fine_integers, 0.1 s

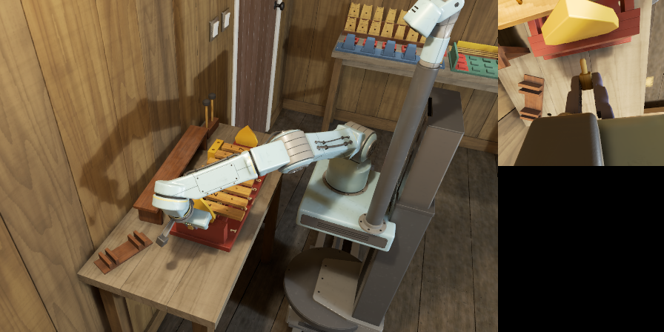R 450 479 129, 0 -40 -92, -100 -3 2, 15. Base. Camera 48 1176 979, 25 -74 -62, -93 -35 5
45040,47899,12942,20253,-19522,4097,1510,0,0,0

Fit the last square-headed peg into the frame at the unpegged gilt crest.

45083,47398,9443,20280,-19527,4075,1042,2,0,0
